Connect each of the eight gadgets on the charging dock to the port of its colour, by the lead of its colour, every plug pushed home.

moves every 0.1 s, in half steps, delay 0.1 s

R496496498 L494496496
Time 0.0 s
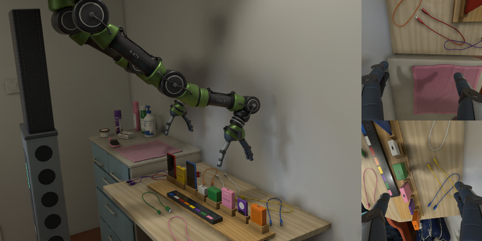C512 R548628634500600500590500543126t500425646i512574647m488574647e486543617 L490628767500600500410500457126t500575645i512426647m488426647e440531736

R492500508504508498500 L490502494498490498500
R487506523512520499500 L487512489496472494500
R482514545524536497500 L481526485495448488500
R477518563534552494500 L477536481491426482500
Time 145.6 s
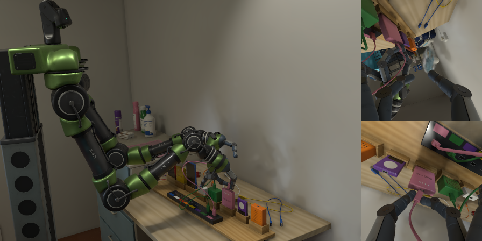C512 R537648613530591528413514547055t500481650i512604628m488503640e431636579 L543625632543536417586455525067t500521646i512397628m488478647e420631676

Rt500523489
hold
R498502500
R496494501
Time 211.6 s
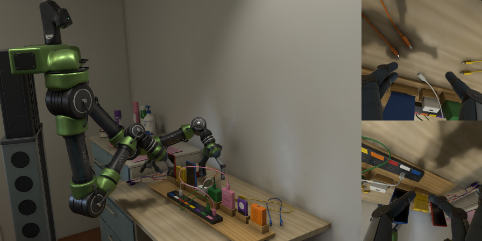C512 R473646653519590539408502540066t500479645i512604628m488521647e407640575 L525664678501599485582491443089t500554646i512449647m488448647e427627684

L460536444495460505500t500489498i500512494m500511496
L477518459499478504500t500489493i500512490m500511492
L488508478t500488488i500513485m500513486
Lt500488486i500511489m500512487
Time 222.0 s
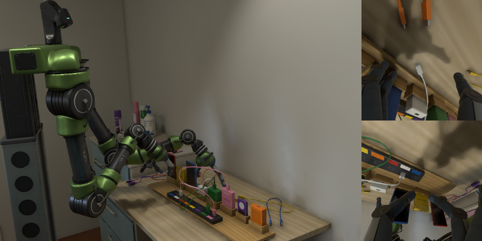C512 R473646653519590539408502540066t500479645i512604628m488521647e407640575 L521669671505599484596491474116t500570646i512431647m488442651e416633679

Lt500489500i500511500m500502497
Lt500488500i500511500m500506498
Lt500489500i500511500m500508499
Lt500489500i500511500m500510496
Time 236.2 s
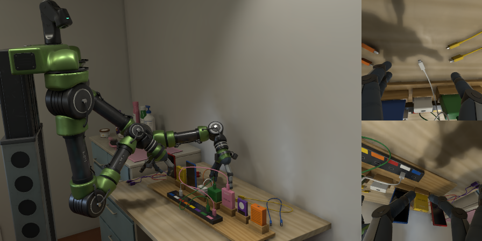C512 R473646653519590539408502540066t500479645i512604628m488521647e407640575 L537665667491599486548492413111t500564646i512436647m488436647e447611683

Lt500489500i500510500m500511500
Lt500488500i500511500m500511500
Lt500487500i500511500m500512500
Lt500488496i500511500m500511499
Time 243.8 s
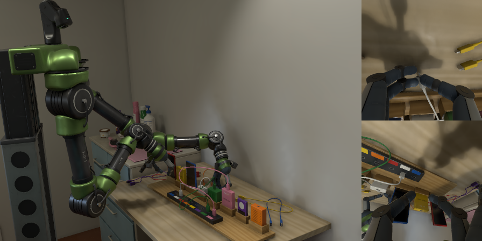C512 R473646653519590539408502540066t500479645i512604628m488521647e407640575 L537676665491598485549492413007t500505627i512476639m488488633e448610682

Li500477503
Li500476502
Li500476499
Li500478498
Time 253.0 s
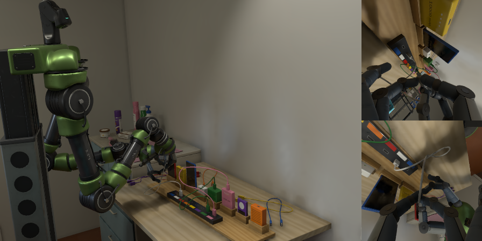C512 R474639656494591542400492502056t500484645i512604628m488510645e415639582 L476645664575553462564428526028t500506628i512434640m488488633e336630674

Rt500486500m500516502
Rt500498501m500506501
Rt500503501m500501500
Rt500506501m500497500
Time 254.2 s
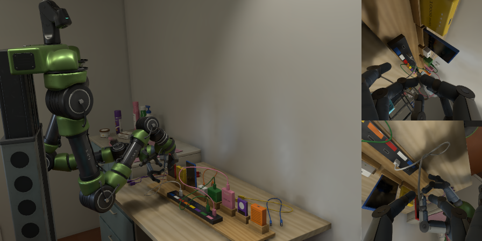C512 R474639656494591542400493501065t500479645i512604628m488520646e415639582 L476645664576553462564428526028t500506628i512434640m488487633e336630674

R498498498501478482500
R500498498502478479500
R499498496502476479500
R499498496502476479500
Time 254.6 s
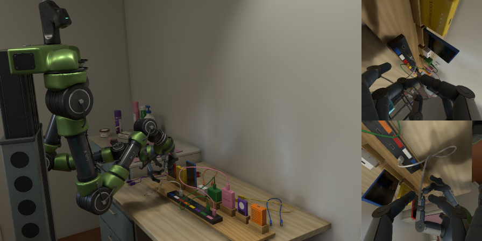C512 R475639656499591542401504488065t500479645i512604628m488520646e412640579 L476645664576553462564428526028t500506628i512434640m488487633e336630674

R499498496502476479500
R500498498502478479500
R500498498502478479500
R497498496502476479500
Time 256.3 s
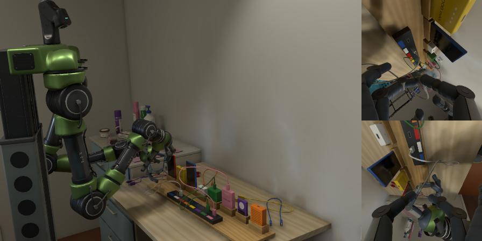C512 R473628652492585551413519455065t500479645i512604628m488520646e411640576 L475645662564549440575441532028t500506628i512434640m488487633e343633668

R500414498516470522500 L506464466446564526500
R504416499513472516500 L504452465452572525500
R508420497510476510500 L496442468457576524500
R510424496506480509500 L492434475465580522500
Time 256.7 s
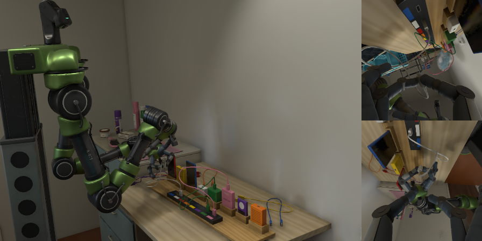C512 R473613652474579555420514442065t500479645i512604628m488520646e425637582 L475638655527532409591461513028t500506628i512434640m488487633e364639671

R509432494501484506500 L486428488471582521500
R511438494498486502500 L484424501477582518500
R511446494498490498500 L487424517483578517500
R509456494497494496500 L491426528489572516500
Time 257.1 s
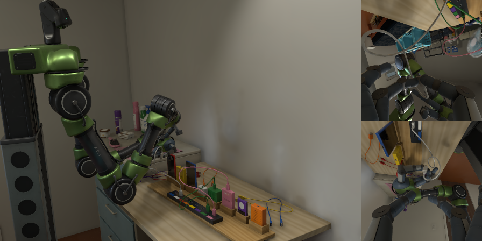C512 R475602652468578553425513435065t500479645i512604628m488520646e437632588 L471625654479518404592472474028t500506628i512434640m488487633e389640681

R506472499497500494500 L496432535492562514500
R503486504497502494500 L501442538496550511500
R498502511 L503458530497532509500
R494510513 L503476518499518504500
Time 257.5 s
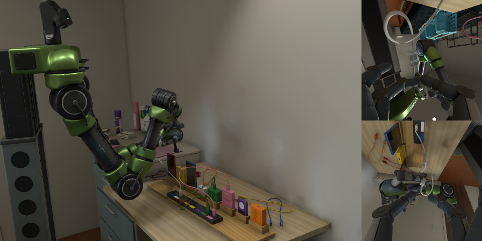C512 R476599652470580552425514435065t500479645i512604628m488520646e440630590 L471615661449512415582477448028t500506627i512434640m488487633e407636688

R494510511500502498500
L500496500
hold
R498500498 L498498498
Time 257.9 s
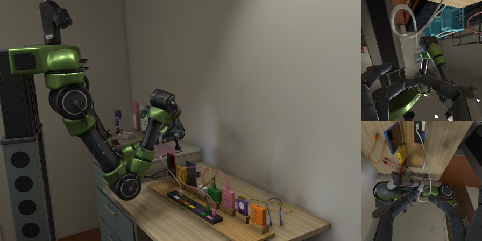C512 R476601654471581552425514436065t500479645i512604628m488520646e439631590 L471614662446511417580477445028t500506627i512434640m488487633e409635689

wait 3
Rt500503500m500497500
hold
Rm500497500
hold
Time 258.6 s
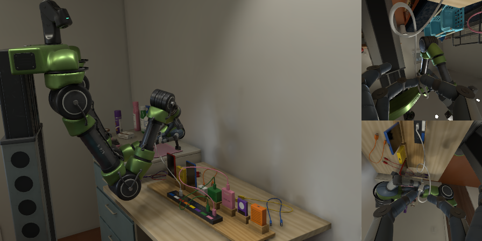C512 R476601654471581552425514436061t500482645i512604628m488516646e439631590 L471614662446511416580477445028t500506627i512434640m488487633e409635689

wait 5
R498510500502502500500
R496522499504504501500
R496532499504506501500
R496532499504508501500
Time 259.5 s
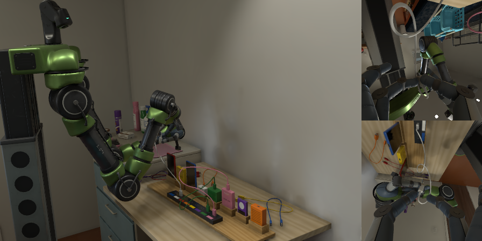C512 R475603654471580553424515437060t500482645i512604628m488516646e435633588 L471614662446511416580477445028t500506627i512434640m488487633e409635689

R493526507
R491516518
R490510524
R490508524
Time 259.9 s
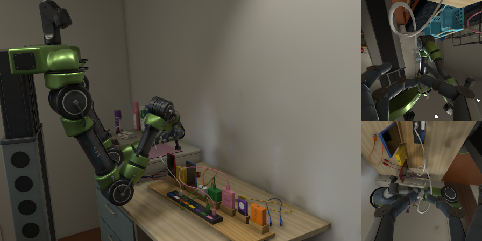C512 R475607655473579555422515440060t500482645i512604628m488516646e431635587 L471614662446511416580477445028t500506627i512434640m488487633e409635689

R489506520
R489506516
R492504512
hold
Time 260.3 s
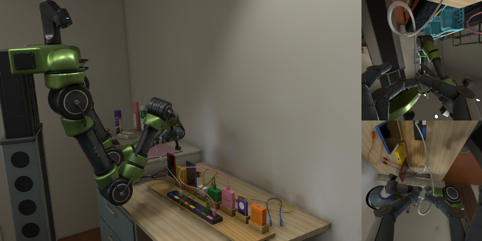C512 R473608659473579555422515440057t500486644i512604628m488516646e430635588 L471614662446511416581477445028t500505627i512434640m488487633e409635689

Li500492500
hold
Li500492500
Li500492499
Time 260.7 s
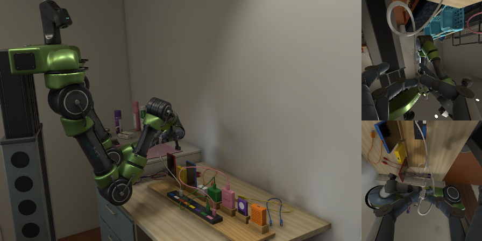C512 R473608659473579555422515440056t500487644i512604628m488516646e430635588 L471614662446511416581477445031t500505627i512427641m488487633e409635689

Li500492499
Li500492498
hold
hold
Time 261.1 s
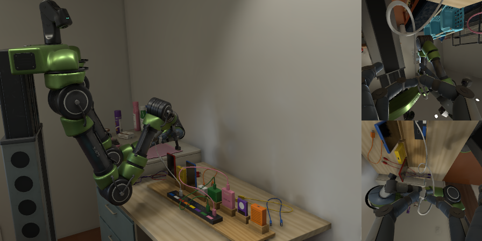C512 R473608659473579555422515440056t500487644i512604628m488516646e430635588 L471614662446511416581477445036t500505627i512418639m488487633e409635689

R500496498
R501490496502498500500
R501490496511498502500
R502494498521496504500
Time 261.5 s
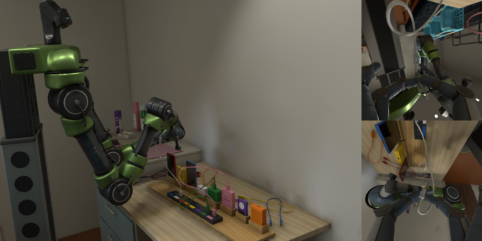C512 R473608659473579556422516440057t500485644i512604628m488516646e431635588 L471614662446511416581477445037t500505627i512416639m488487633e409635689

R500500498529496505500
R498500498534494506500
R498500498534494506500
R498500500534494506500
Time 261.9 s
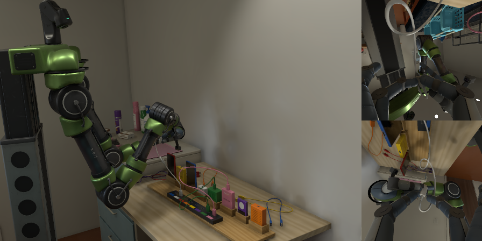C512 R474607659469570565423522440060t500483645i512604628m488516646e427636583 L471614662446511416580477445037t500505627i512416638m488487633e409635689

R498502500533496504500
R498502500534496506500
R498500500534496506500
R498500500532494507500
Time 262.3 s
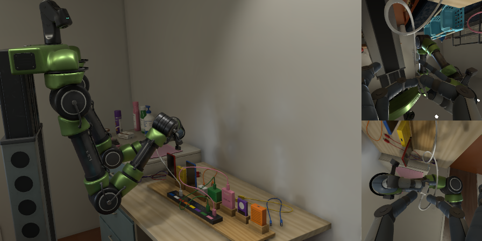C512 R473607660464552577424532443060t500483645i512604628m488516646e419639577 L471614662446511416580477445037t500505627i512416638m488487633e409635689

R498500500523496504500
hold
hold
hold
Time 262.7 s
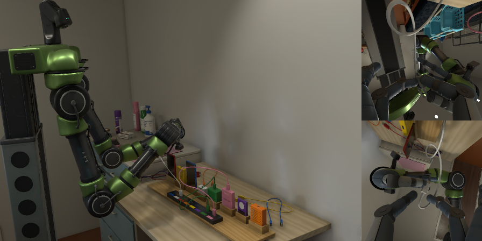C512 R473607660462542582424537446060t500483645i512604628m488516646e417639576 L471614662446511416580477445037t500505627i512416638m488487633e409635689

hold
R498502500
R496504501
hold
R494502501
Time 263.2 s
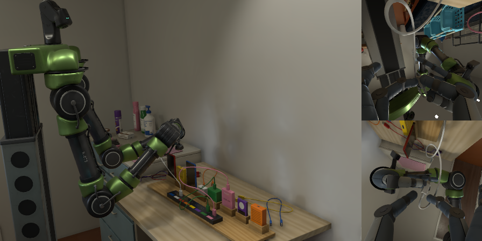C512 R473607660462541583424537446060t500483645i512604628m488516646e416640575 L471614662446511416580477445037t500505627i512416638m488487633e409635689

hold
R496500501
hold
hold
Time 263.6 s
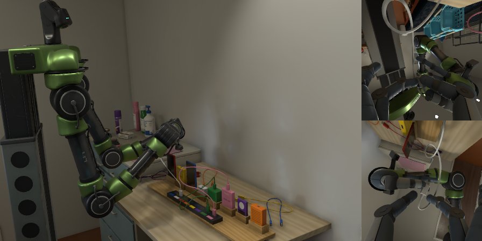C512 R473608661462542583424537446060t500483645i512604628m488516646e416640575 L471614662446511416580477445037t500505627i512416638m488487633e409635689

Rt500508500m500488498
hold
hold
Rm500491497
Rt500504499m500490496
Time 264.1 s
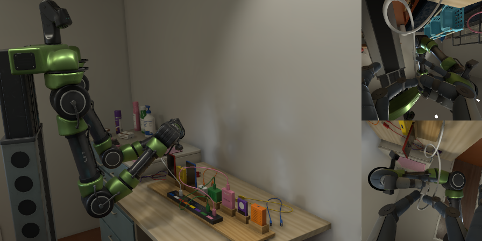C512 R473608661462541583424537446049t500489646i512604628m488507645e416640575 L471614662446511416580477445037t500505627i512416638m488487633e409635689

Rt500505499m500489495
Rt500507499m500488495
Rt500508498m500487493
Rt500509497
Rt500509496m500486491
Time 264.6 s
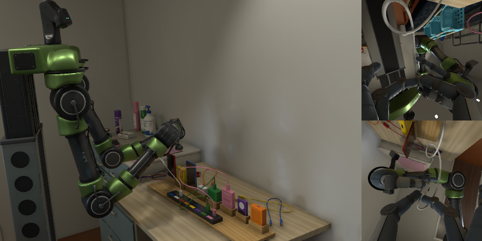C512 R473608661462541583424537446047t500490646i512604628m488505645e416640575 L471614662446511416580477445037t500505627i512416638m488487633e409635689

hold
hold
hold
Rt500500499m500497498
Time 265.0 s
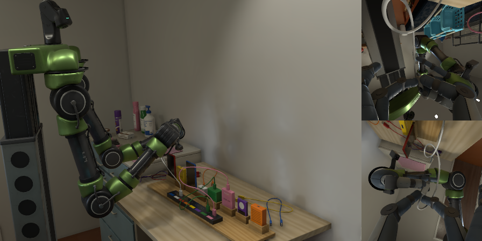C512 R473608661462541583424537446046t500491646i512604628m488505644e416640575 L471614662446511416580477445037t500505627i512416638m488487633e409635689

Rm500495498
Rt500500498m500493496
Rt500502498m500491495
Rt500504498m500490494
Rt500506499m500489495
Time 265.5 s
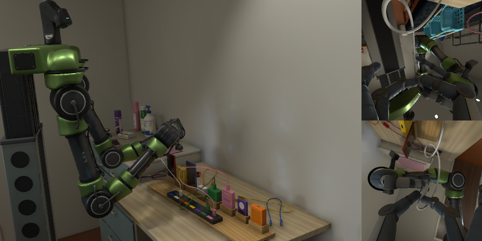C512 R473608661462541582424537446048t500489645i512604628m488504643e416640575 L471614662446511416581477445037t500505627i512416638m488487633e409635689

hold
hold
hold
hold
Lt500510511i500498501m500488499
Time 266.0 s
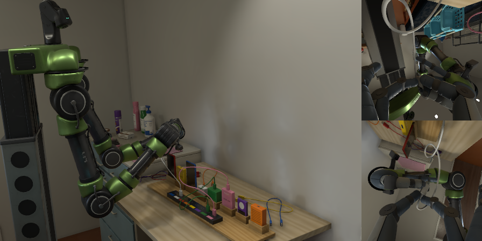C512 R473608661462541583424537446047t500490646i512604628m488504644e416640575 L471614662446511416581477445037t500505627i512416638m488487633e409635689

Li500493497m500487500
Rt500501499m500499499 Lt500512511i500492497m500479506
Rt500502499m500498498 Lt500514509i500491495m500489506
Rt500503499 Lt500513508i500492496m500499505
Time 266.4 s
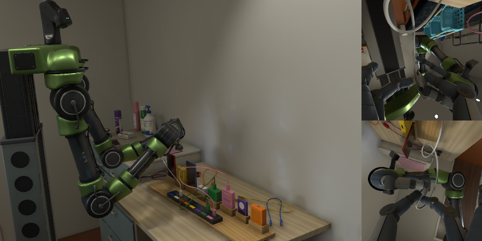C512 R473608661462542583424537446047t500489646i512604628m488504644e416640575 L471614662446511416580477445059t500516639i512409636m488471636e409635689

Rt500505499m500495497 Lt500510507i500493496m500507505
Rt500506499m500493497 Lt500504503i500493496m500509504
Rt500506498m500491496 Lt500500501i500494495m500506504
Rt500506498m500489495 Lt500498499i500496497m500502504
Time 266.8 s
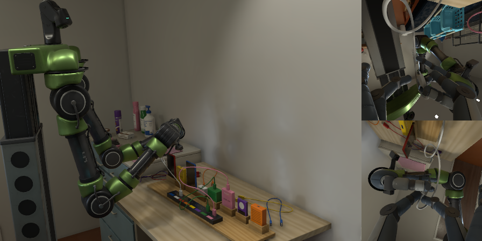C512 R473608661462542583424537446046t500491646i512604628m488505644e416640575 L471614662446511416580477445073t500527646i512399630m488476642e409635689

Lm500499504
hold
hold
R499496496500498500500 L499496496498502502500
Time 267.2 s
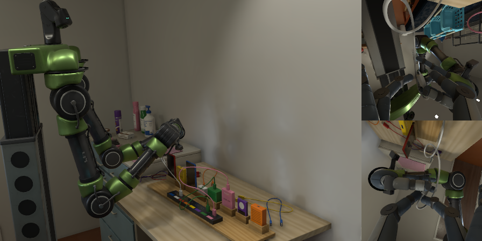C512 R473608661462542583424537446046t500491646i512604628m488504644e416640575 L471614662446511416580477445073t500525645i512396628m488476646e409635689

R501492494500494500500 L501494494496504503500
R502486489500490500500 L502488489493508505500
R504482485500486502500 L504484485489510506500
R502476479500482502500 L502478479485514509500
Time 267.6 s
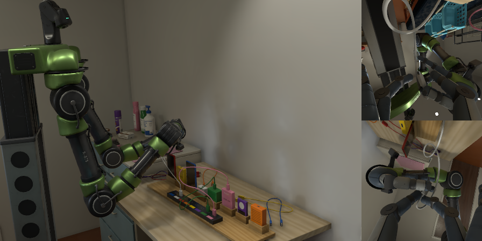C512 R473606659458541581427537443046t500491646i512604628m488504644e419639576 L471612661443507418579477443073t500525645i512396628m488476646e411634688

R504472477500480502500 L504474477483516509500
R504470475500478502500 L503472473481518509500
R503468473501476504500 L503470473479518510500
R503468473501476504500 L503472473479518510500
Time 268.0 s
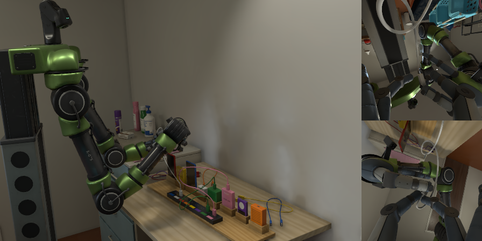C512 R474602656449541576433536435046t500491646i512604628m488504644e425638578 L472608657436497423575476438073t500525645i512396628m488476646e413633688

R504468475501476504500 L504472475479516508500
R504472477500478502500 L504474477481516507500
R503474481502480502500 L502478479483514505500
R502480486502486502500 L499482484487510504500
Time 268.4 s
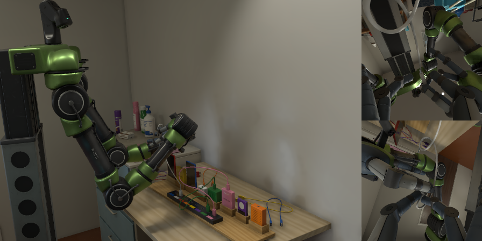C512 R475596651437539567443535426046t500491646i512604628m488504644e435634580 L473603653428484433569471434073t500525645i512396628m488476646e417632685

R500486490500490502500 L498488488490506502500
L497492494
L498496498498502500500
hold
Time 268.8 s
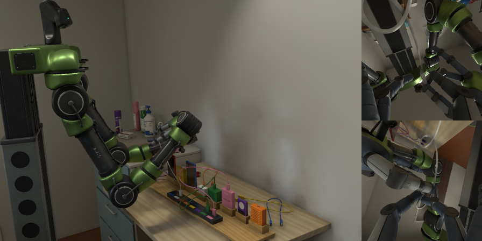C512 R475595650434538564446535424046t500491646i512604628m488504644e438633580 L473601652426480435567469433073t500525645i512396628m488476646e418632684

hold
hold
L499500496490504502500
L499500492480508501500
L498502490474510502500
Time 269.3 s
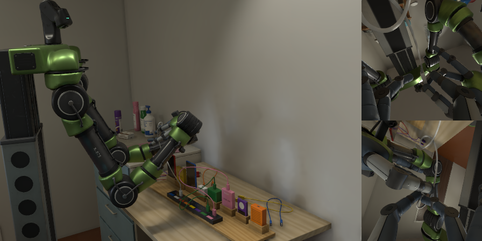C512 R475595650434538564446535424046t500491646i512604628m488504644e438633580 L473601652426479436567468433073t500525645i512396628m488476646e418632684

L498502490476510502500
L497502494484506503500
L497500496
hold
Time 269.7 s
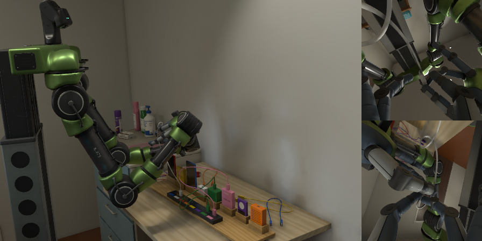C512 R475595650434538564446535424046t500491646i512604628m488504644e438633580 L473602650423469444564460434073t500525645i512396628m488476646e419631682

hold
Lt500491500m500510500
Lt500482500m500516498
Lm500516498
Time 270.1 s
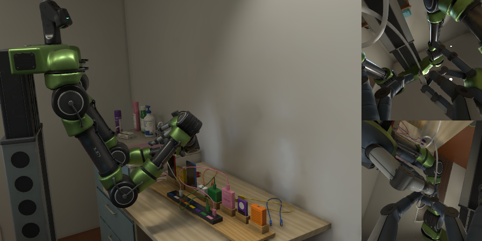C512 R475595650434538564446535424046t500491646i512604628m488504644e438633580 L473602650423469444564460434061t500518645i512396628m488483646e419631682

Lm500514497
hold
Lt500496499m500513496
Rt500500499m500497499 Lt500494497m500517493
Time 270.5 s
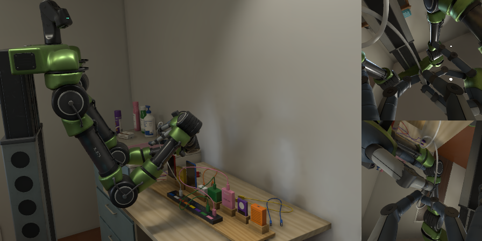C512 R475595650434538565446535424046t500491646i512604628m488504644e438633580 L473602650423469444564460434049t500510646i512396628m488492645e419631682

Rm500496499 Lt500492496m500519491
Rt500500498m500494498 Lt500490495m500521489
Rt500502498m500493497 Lt500488494m500521487
Rt500504498m500492496 L498498498t500485493m500521487
